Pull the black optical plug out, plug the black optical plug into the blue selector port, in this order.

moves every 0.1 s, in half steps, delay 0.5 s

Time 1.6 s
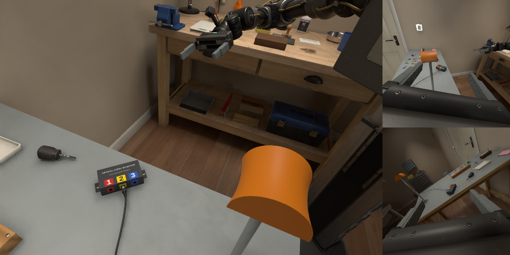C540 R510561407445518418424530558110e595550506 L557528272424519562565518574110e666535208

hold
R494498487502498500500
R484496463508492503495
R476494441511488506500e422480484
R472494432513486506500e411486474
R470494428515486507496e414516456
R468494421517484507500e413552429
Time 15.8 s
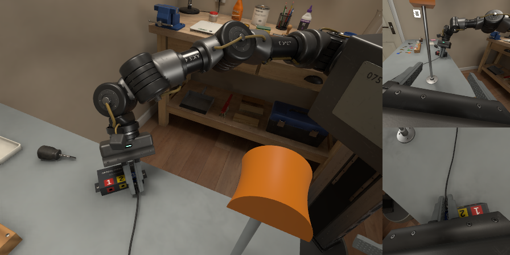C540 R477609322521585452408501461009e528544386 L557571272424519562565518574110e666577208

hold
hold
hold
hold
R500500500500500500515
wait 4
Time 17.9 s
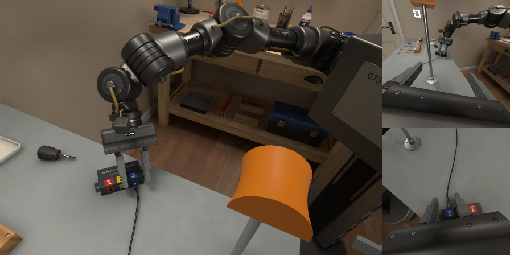C540 R478600323516582446408492461046e526535397 L557571271424519562565518574110e666577208

R502484513
hold
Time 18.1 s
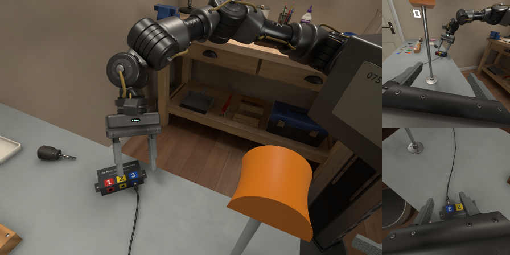C540 R478594326510579439410481461068e524532410 L557571272424519562565518574110e666577208

hold
hold
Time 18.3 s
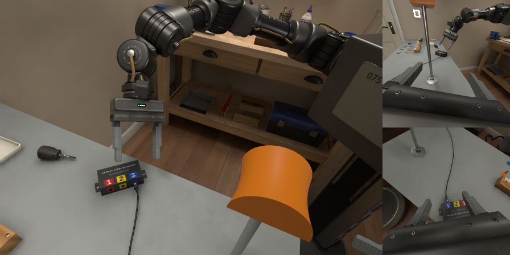C540 R478587330504574432412470462077e524530422 L557571272424519562565518574110e666577208

hold
hold
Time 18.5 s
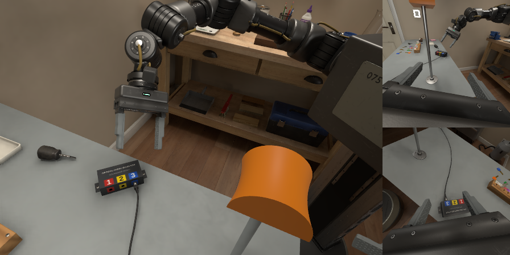C540 R479583334501570428414464464077e524530430 L557571272424519562565518574110e666577208

hold
hold
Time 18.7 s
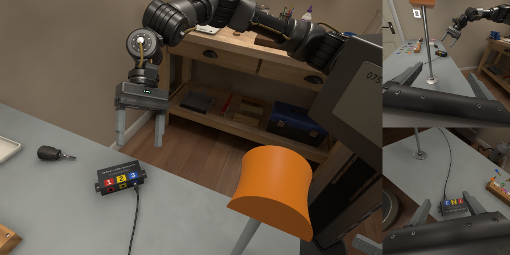C540 R479583334501569428415463463077e524530431 L557571272424519562565518574110e666577208

hold
hold
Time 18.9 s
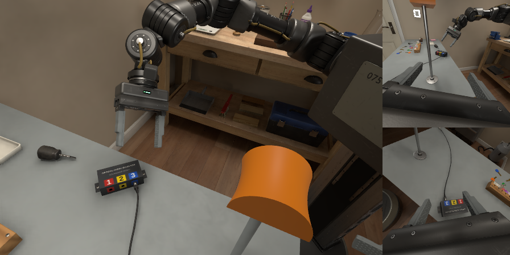C540 R479583334501569428414463463077e524530431 L557571272424519562565518574110e666577208

hold
hold
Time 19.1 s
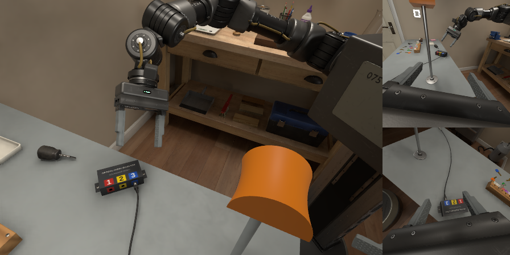C540 R479583334501569428414463463077e524530431 L557571272424519562565518574110e666577208

hold
hold
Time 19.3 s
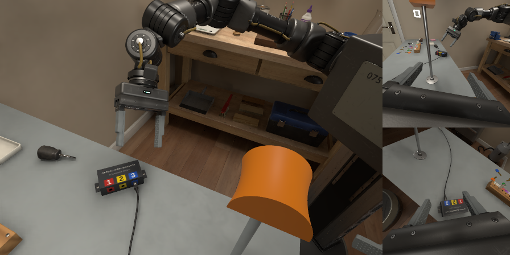C540 R479583334501569428414464463077e524530431 L557571272424519562565518574110e666577208

hold
hold
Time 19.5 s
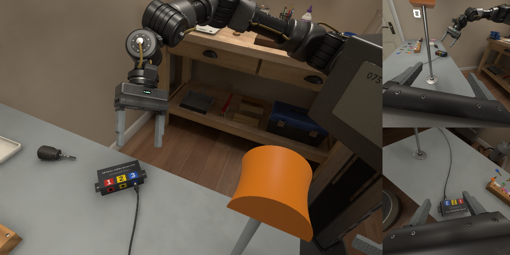C540 R479583334501569428414464463077e524530431 L557571272424519562565518574110e666577208

hold
hold
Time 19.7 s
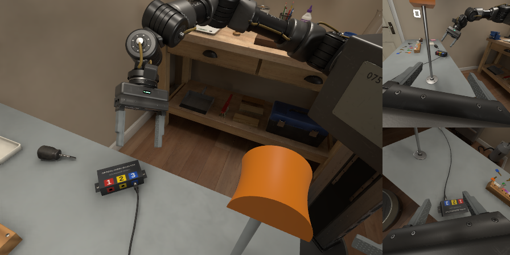C540 R479583334501569428414464463077e524530431 L557571272424519562565518574110e666577208

hold
hold
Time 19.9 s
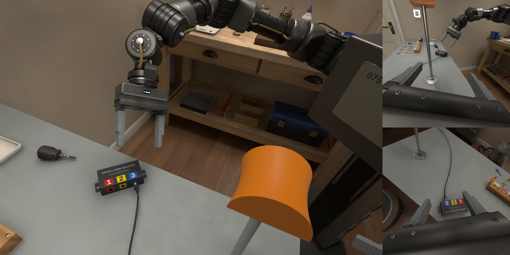C540 R479583334501569428414464463077e524530431 L557571272424519562565518574110e666577208

done
